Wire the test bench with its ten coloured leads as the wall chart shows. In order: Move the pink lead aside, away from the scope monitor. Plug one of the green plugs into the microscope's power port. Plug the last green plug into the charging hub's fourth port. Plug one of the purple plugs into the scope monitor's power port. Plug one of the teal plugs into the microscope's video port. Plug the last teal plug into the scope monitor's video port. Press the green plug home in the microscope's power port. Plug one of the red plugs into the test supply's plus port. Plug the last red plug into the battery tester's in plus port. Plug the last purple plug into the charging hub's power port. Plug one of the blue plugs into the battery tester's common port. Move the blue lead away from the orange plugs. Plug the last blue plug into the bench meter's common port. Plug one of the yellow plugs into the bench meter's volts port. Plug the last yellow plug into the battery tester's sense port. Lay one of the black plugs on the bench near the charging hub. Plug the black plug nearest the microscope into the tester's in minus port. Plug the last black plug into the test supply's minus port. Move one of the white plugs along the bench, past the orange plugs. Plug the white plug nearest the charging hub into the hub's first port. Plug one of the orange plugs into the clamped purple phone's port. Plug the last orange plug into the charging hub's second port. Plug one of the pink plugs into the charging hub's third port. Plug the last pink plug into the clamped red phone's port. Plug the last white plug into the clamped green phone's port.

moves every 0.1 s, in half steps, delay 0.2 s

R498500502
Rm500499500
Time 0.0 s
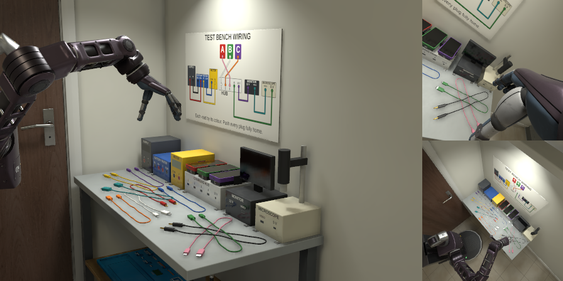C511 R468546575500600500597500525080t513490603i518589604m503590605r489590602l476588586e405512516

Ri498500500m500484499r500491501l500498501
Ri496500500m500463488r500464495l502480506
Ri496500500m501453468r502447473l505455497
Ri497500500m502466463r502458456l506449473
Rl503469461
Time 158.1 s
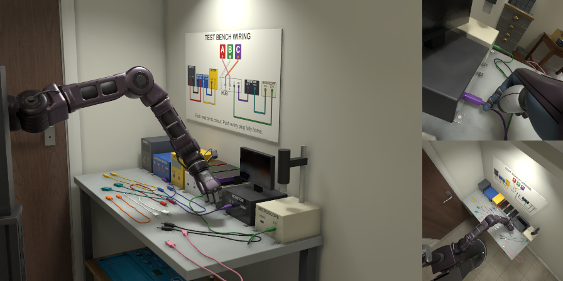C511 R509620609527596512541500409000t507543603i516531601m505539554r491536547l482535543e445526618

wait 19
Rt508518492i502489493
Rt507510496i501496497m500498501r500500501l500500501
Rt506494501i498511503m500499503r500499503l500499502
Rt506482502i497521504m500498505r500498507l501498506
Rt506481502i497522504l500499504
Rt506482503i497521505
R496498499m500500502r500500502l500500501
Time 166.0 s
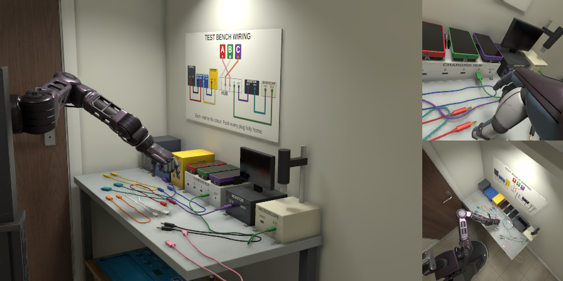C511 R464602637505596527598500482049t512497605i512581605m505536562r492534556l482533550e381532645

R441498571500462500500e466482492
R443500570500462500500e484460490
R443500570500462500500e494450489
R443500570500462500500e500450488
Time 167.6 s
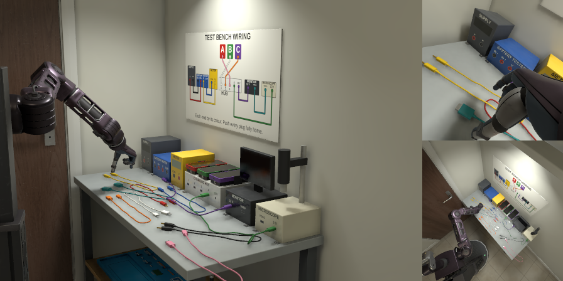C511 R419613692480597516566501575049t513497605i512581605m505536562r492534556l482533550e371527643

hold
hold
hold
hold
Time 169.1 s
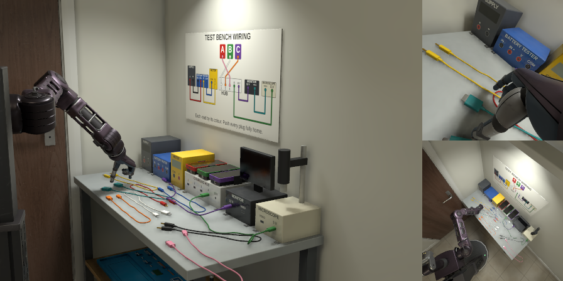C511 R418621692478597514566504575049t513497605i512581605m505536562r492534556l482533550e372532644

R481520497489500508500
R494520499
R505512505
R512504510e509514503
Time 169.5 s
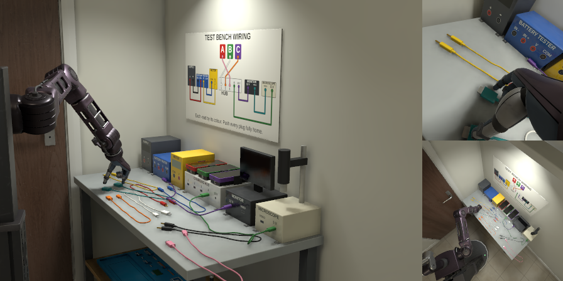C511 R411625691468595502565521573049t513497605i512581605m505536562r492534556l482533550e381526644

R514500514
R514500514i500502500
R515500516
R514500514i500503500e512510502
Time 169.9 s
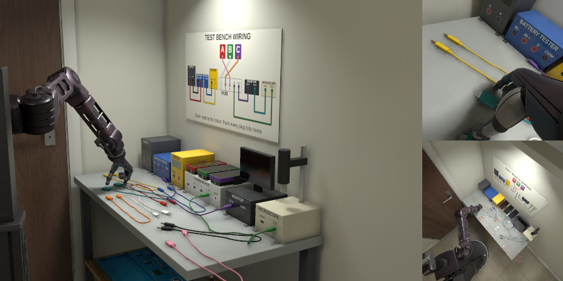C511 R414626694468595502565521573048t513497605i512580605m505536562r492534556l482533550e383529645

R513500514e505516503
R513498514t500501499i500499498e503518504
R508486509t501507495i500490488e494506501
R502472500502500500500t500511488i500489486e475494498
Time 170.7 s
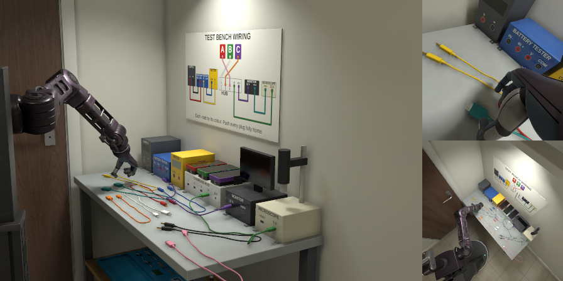C511 R418622697471595505566516574030t513509593i513568592m505536562r492534556l482533550e381530645

R505494479514500487500t500504500e465518496
Rt500502500
hold
Rt501502500
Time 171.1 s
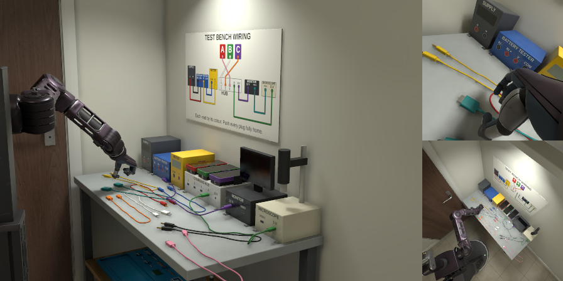C511 R419620692481597517566500575021t513516591i514562592m505536562r492534556l482533550e370534644

Rt500500499i500496499r500500499
R490510504i500497499r500500499
R478528516t500500499i500500499r500500501e500520502
R475540518500502502500i500502500r500500501e500526502
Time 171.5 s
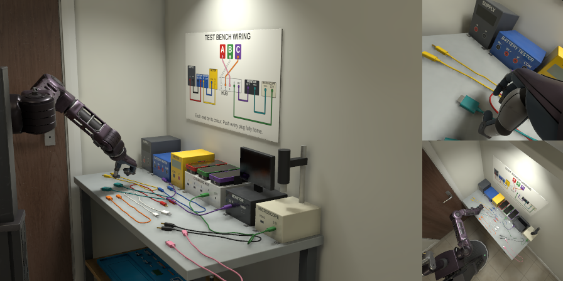C511 R419620692481597517566500575018t514518590i514559591m505536562r492534555l482533550e370534644

R482542513e500534502
R489534506t500500501e500534502
R496528501e500528502
R498516498e500520500
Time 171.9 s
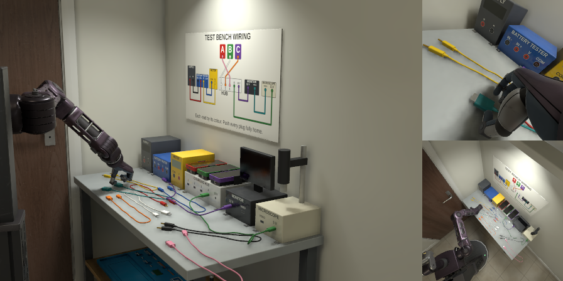C511 R415629695480597517567501574018t514518590i514561591m505536562r492534556l482533550e369539644

Re500508500
hold
R500504498t500505500i500496500
hold
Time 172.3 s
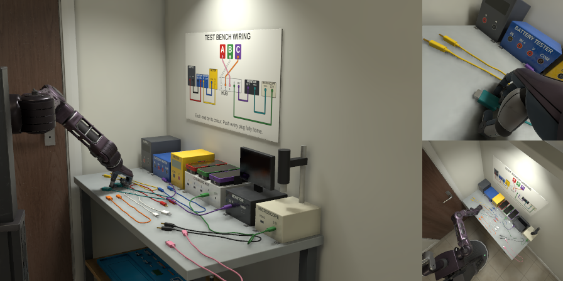C511 R415631695480596517567500574018t514518590i514561591m505536562r492534556l482533550e369543644

Ri500496500
Ri500496501
Rt500502501i500496501
Rt500502501i500496501
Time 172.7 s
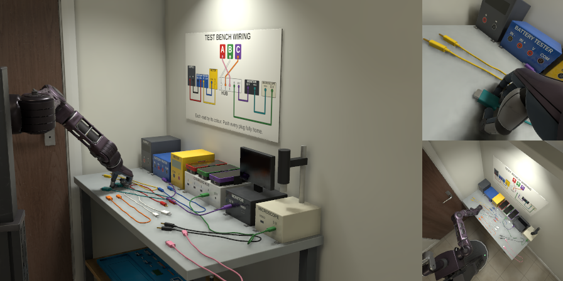C511 R415631695480596517567500574012t514521590i514557591m505536562r492534556l482533550e369543644

Rt500503500i500495500
Rt500502499i501497499r500500499
Rt501510496i502490495m500500498r500500498l500500498
Rt502518492i504484490m500500497r500500497
Rt502519491i504483489l501500498
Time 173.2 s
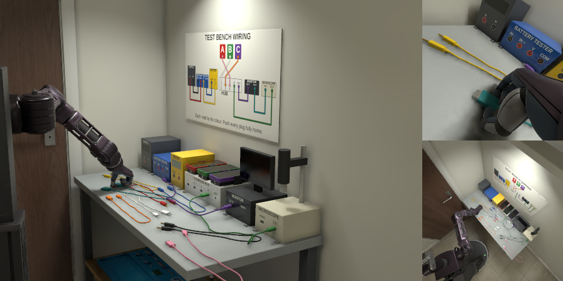C511 R415631695480596517567500574009t515523590i515553591m505536562r492534556l482533550e370543644

Rt502520490i504482489m500500497r500500498l501501498
Rr500500498
Rm500500497r500500498l500500498
Rr500500498l500500498
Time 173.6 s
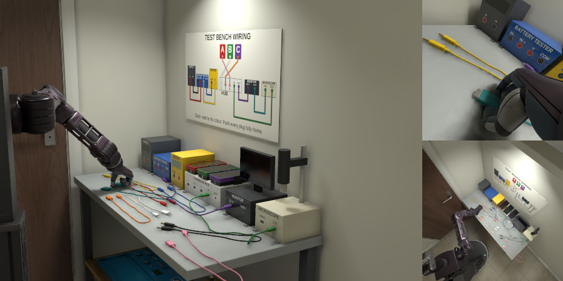C511 R415631695480596517567500574007t515524590i515552591m505537559r492534553l482533547e369543644

hold
R500492498i504481489m500500498r500500498l500500498
R503474495
R507450493t502517491i504483490m500500498r500501498l500501498
R510428486t501513494i503487493m500501498r500501498e501438496
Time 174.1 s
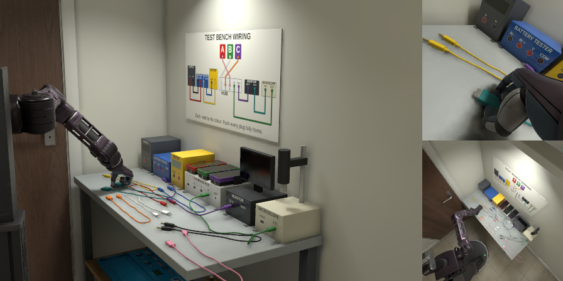C511 R415631695480596517567501574007t515525590i515552591m505537555r492534550l482534545e369543644

R515412481t500508497i502491496e509420492
R520402474500504500500t500509496i501490495r500501499e512406486
R533412458500512500500t501512494i499488493e513416484
R550436437500522500500t502514493i501486492e512440486
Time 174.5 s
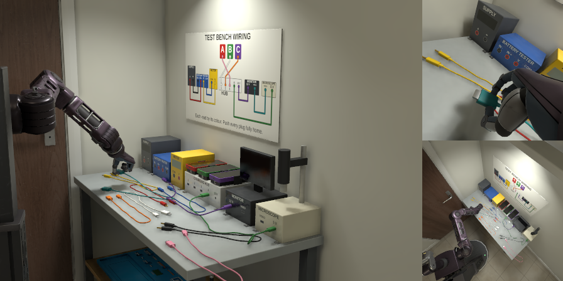C511 R418616693480596518567500574008t514525590i517553592m505537553r492535547l482535543e369531643

R560468421500530500500t502516492i503484491r499501500e509470492
R564488412500534500500t503518491i504483490e514490500
R566500410500536500500t503520489i503481488e519502505
R568502407500538500500t502518491i503483490e523504506
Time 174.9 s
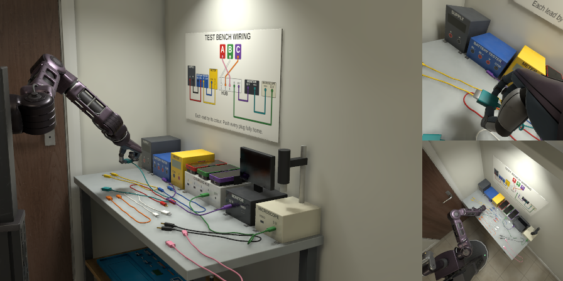C511 R427605682483596521577500564008t514525590i516552591m505538553r492535547l482535543e372518641

R566502410500538498500t502519490i504482489e532508507
R566502408500538498500t502518491i503483490
R566502408500538500500t503519490i504482489
R568502407500538500500t502515493i503486492r500501499
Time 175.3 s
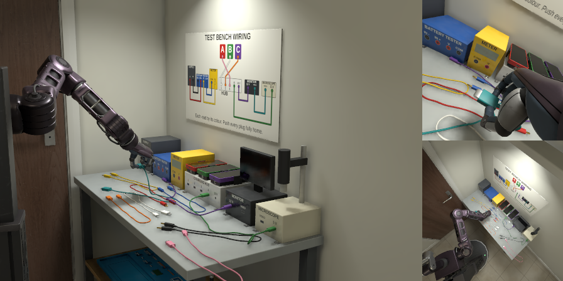C511 R442605664489596525591500542007t515525590i515552591m505538553r491536547l482535543e377519642

R568500409500538500500t501510496i501490496m500501499l500501499
R566500410500538498500t501509496i502491496e565504499
R566500410500538500500e570504496
R566502410500538500500l500499500e572506494
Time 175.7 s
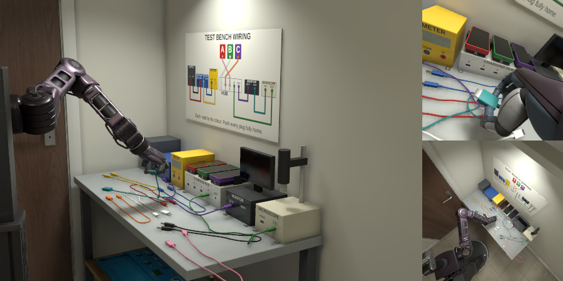C511 R456605645496596527599500516008t515525590i515552591m505538552r491537547l482535542e387521643

R566502408500538500500e575508489
R566502408500538498500e575506485
R566500410500538498500e578504479
R564500412500538498500t500510496i501490495m500499501
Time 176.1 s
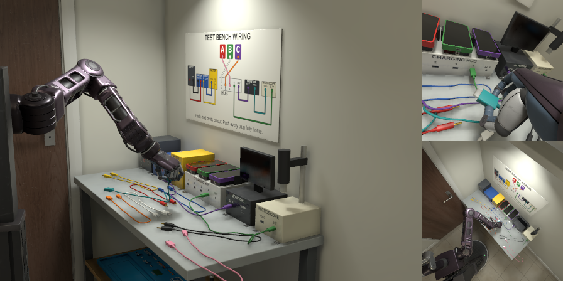C511 R472606624504596527599500485008t515524590i515552592m505539552r491537546l481535542e402522642

R566500412500538500500t500509496i501491495
R566500410500538500500l501500501
R566502410498538500500
R566500410498538498500t500510496i502490495
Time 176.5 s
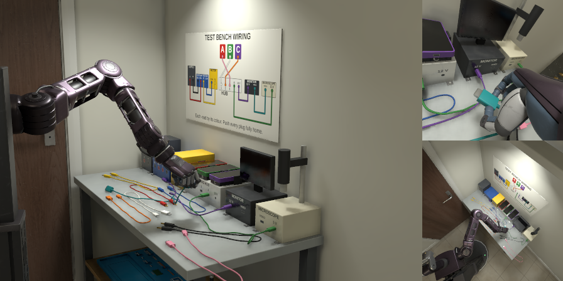C511 R487606606511596525591500460008t515524590i515552592m505538553r491537546l481535542e418522637

R566500412500538498500
R564500412500538498500t501512495i503488494
R566500412500538498500t501514493i503486492
R566500412500538498500t501516492i502484491
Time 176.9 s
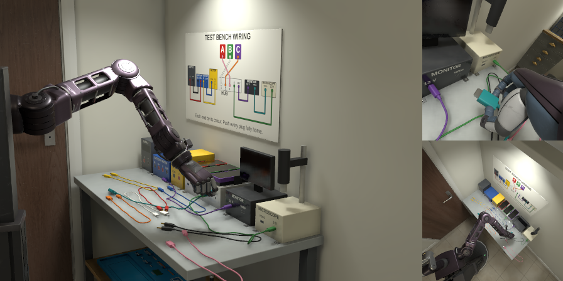C511 R501607588517596521577500436008t515524590i515553592m505538553r491537547l482535543e434522627

R568516420500534498500t502518491i501482489
R566540436500530498500t503520489i502481487
R557562464500522498500i503481488
R543578493
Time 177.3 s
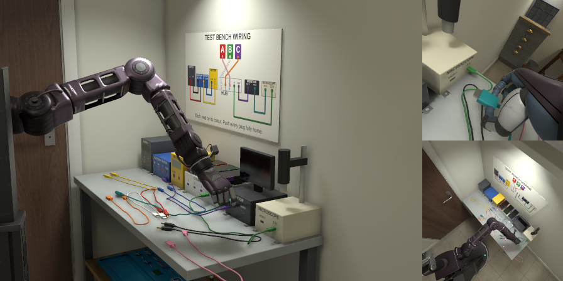C511 R516609571523596516559500419007t515525590i516552591m505538553r491537547l482535543e449520610

R526564510
R510530509
hold
R496498501t500515493i503485492
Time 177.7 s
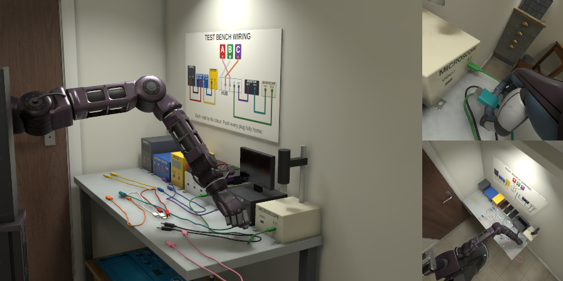C511 R524623569524596514552499415007t516525590i515552591m505538553r491537547l482535543e457532601

Rt500510496i502489495m500501499l500501499
Rt500508497i502491496
Rt500508496i502491495
R496500503l500500501
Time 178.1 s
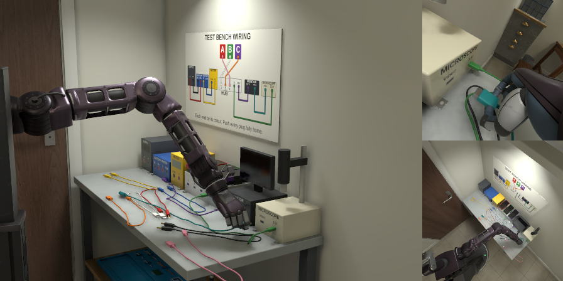C511 R524623569524596514553499415008t516525590i515552592m505538552r491537546l482535542e457534601

R494500503
hold
hold
hold
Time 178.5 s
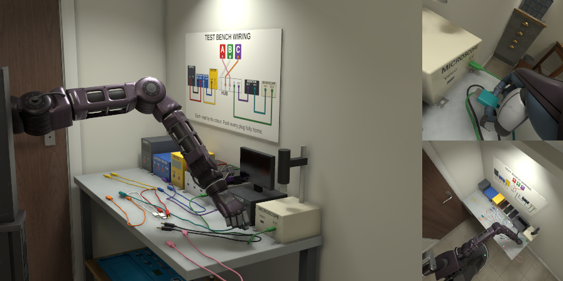C511 R524623569524596514553499415008t516524590i515553592m505539552r491537546l481536543e457534601

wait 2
R516500511496500501500
R534504523494502503500
R537504524
R527502518498500502500t500511495i502489494m500499501
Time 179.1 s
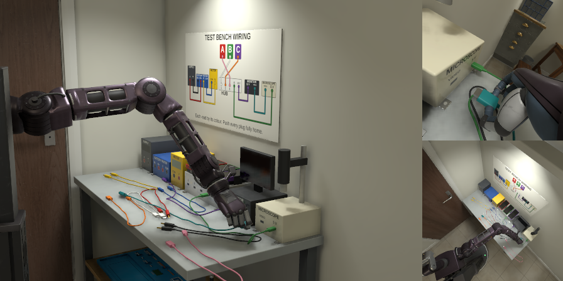C511 R526624571524596512553498415008t516524590i515553592m505539552r491537546l481536543e457534600

R520498513498500500500t500513494i502487493
R514498512t500515493i502485491
R510498511t500510495i501489494
R507498507t501508496i501491495
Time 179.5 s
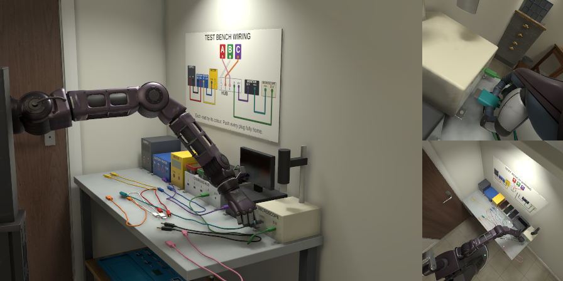C511 R532624574522597511552498415008t515525590i516552592m505538553r491537546l481536543e460536595

R505498503
hold
Rt501511495i502488494
Rt501513494i502487493
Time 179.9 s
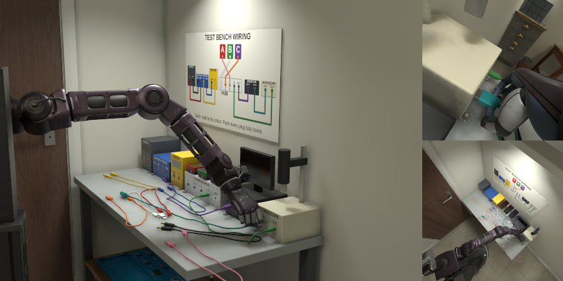C511 R533624575522597511552497414008t514525590i515553591m505538553r491537546l481536543e460538594

Rt502515493i503485491
Rt502517492i503483490
Rt503521489i504480487
Rt504523487i505478485
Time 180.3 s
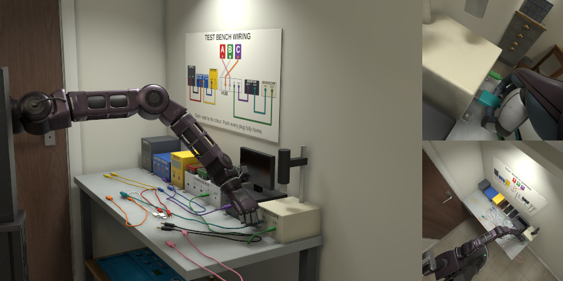C511 R534624575523597511552497415007t514525590i515553591m505538553r491537546l481536543e460538594

Rt504524486i505477484
R501500504500502500500
R503500506500506500500
R505498505500508500500t504525485
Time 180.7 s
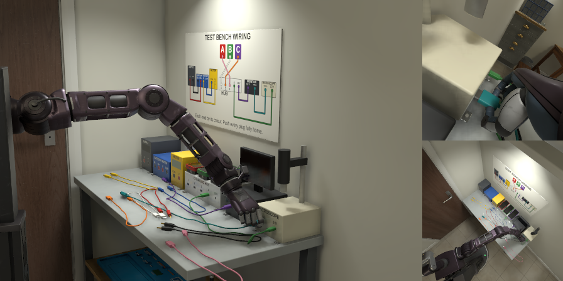C511 R534624575523597511552497414007t514525590i515552591m505538553r491537546l481536543e460538594

R505498507500508498500
hold
R505498505502502500500
hold
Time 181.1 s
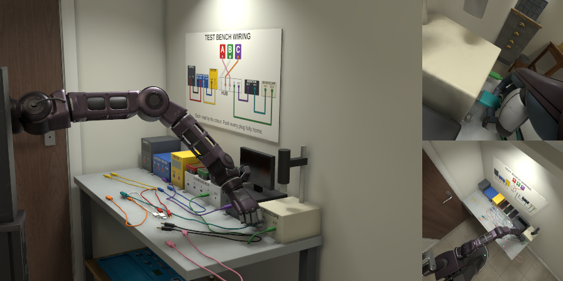C511 R534625576523597509547497412007t512525590i515552591m505538553r491537546l481536543e460539593

hold
hold
hold
R503496508500504498500
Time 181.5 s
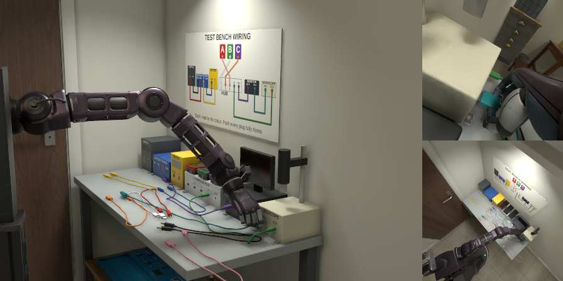C511 R534625575523597510546498411007t512525590i515552591m505538553r491537546l481536543e461540593

R504496510500508498500
R506496509
R507498507500502500500
R507498507500502500500
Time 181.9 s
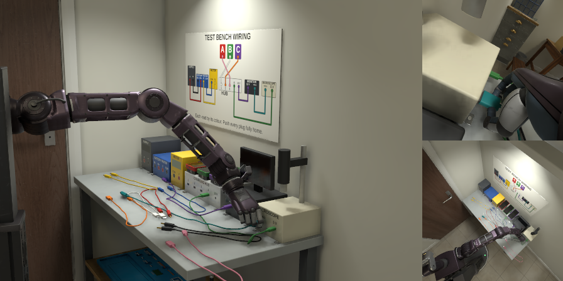C511 R534625576524597509543497410006t511526590i515552591m505538553r491537546l481536543e461540593

R506496509t509524485i505478485
R506496509500502498500
R508496509
hold
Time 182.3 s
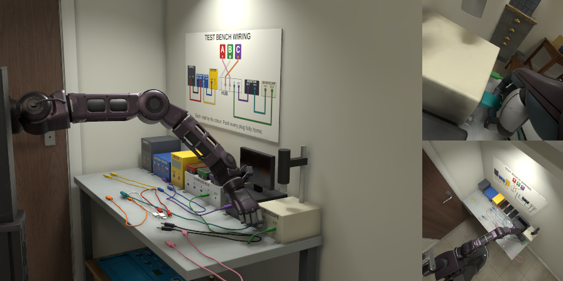C511 R534625576523597508542497409006t511526590i515552591m505538553r491537546l481536543e461541592

R508496511
hold
R510496509
R510496511
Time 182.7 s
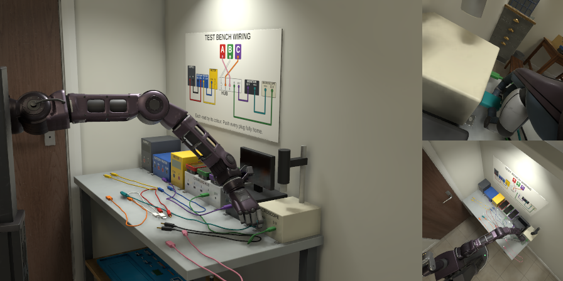C511 R535625576524597508541497409006t511526590i515552591m505538553r491537546l481536543e461542592

R508496513
R510496512
R512494510
R510494512t507523486i505477484
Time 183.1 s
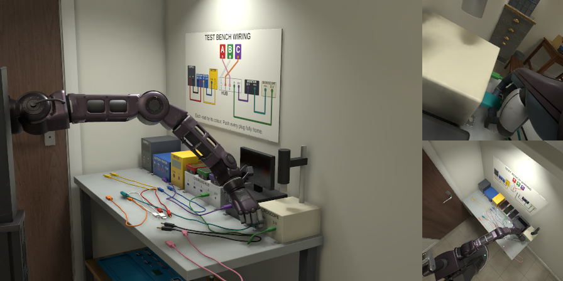C511 R535625576524597508541497409006t510526590i515552591m505538553r491537546l481536543e461542592

hold
R508496511
hold
R508496511
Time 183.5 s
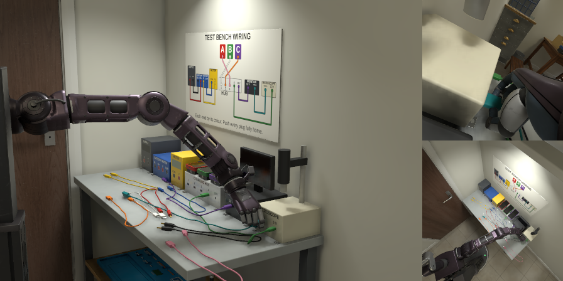C511 R536625576524597508541497409005t509527589i515552592m505538553r491537546l481536543e461542591

hold
R506496513
hold
hold
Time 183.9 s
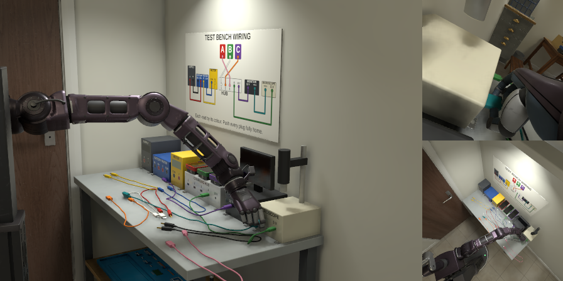C511 R536625576524597508541497409005t508527589i515552592m505538553r491537546l481536543e461543591

R503498508500492500500
R498498502500486500500t508517491i504481488
R498498500498488500500t503506498i501493497
Rt499499500i500501500
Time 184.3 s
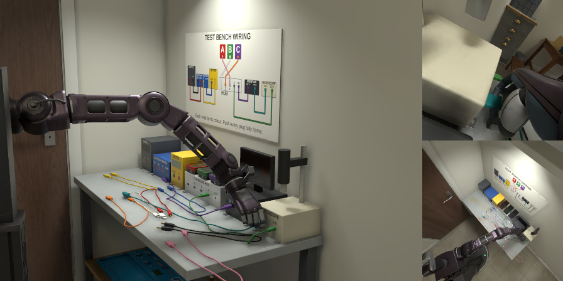C511 R536625576523597508543497410005t508527589i515552592m505538553r491537546l481536543e461543591

R501498504500498500500t498497500i500502500
Rt499495500i500503500
Rt502492501i499506499m500499504r500500503l500500501
Rt505493501m500498506r500499504l501498503
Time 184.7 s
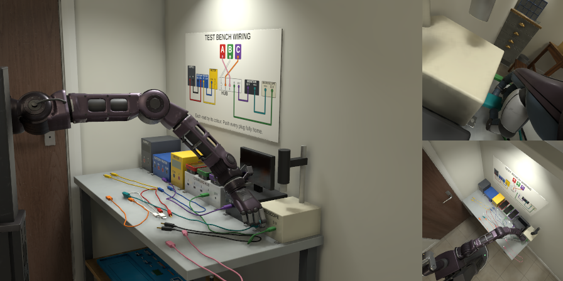C511 R536625576523597509547497412009t507525589i515555592m505538553r491537546l481536543e461541592

Rt506497501i500502500m500499507r500498506l501498505
R496496499t504500500m500500505r500499503l501499503
R493486497i500499500m500501503r500498503
R489474498t501501500m500501502r500499503l500500501
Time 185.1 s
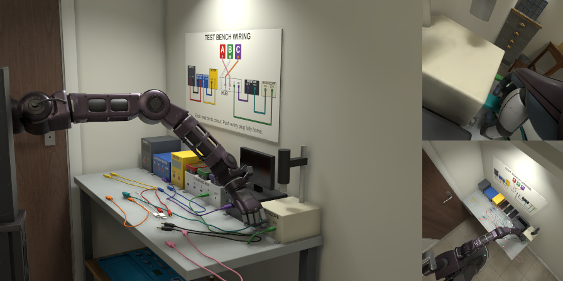C511 R536625576523597509547497412018t512518590i514560592m505536559r491535552l482534547e461541592

R483464493r500499503
R474458488500498500500m500500501l500500501
R462450480500496500500l500500501
R453446473500494500500
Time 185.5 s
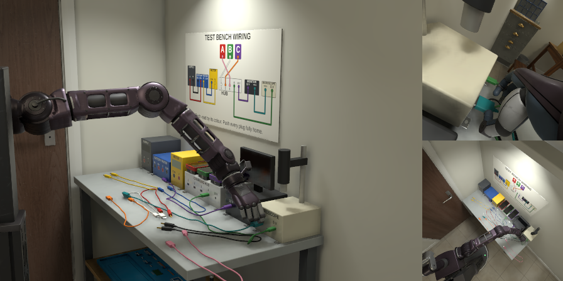C511 R534620575523597509547497412017t513519590i514560592m505537562r491534555l482534548e460536594

R446444471498494500500
R449448472498496500500
R466466481l501500501
hold
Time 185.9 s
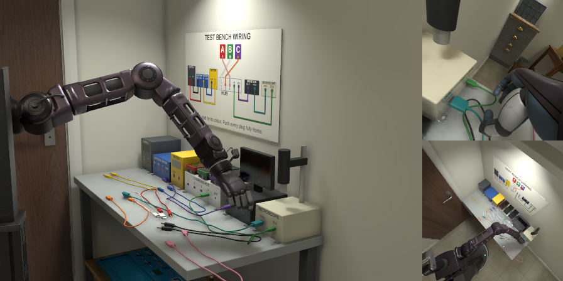C511 R525609569523597510551497414016t514519590i514560592m505537562r491534555l482534549e455523599

hold
Rl500499501
hold
R507510507502500500500
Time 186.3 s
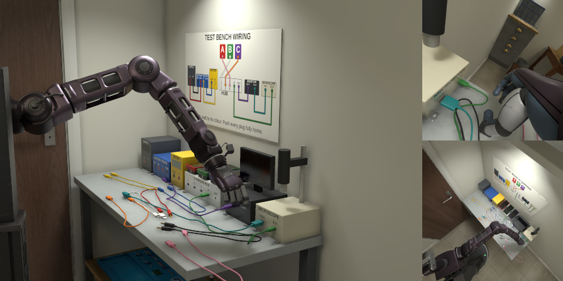C511 R522606568523597510551497414016t514519590i514560592m505537562r491534555l482534550e453518601

R523532518504498499500
R537548526504498501500
R539550528
R532546523504500499500
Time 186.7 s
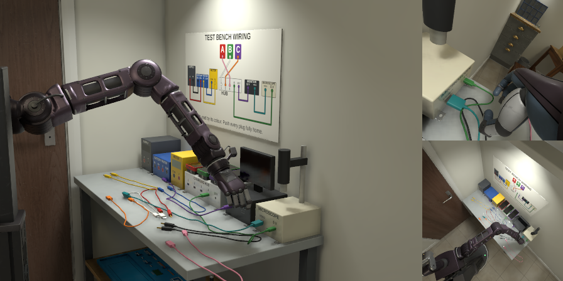C511 R525610570522597511552498414016t514519590i514560592m505537562r491534555l482533550e455521599

R523538514
R514532512
R508526509
R505520505
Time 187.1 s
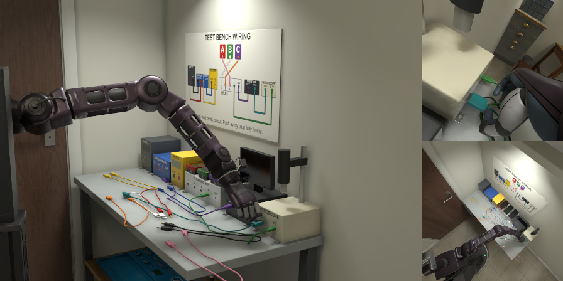C511 R532620574522597513552500414016t514519590i514560592m505537562r491534555l482533550e459532595

R503516504
R500510500
R500504500
hold
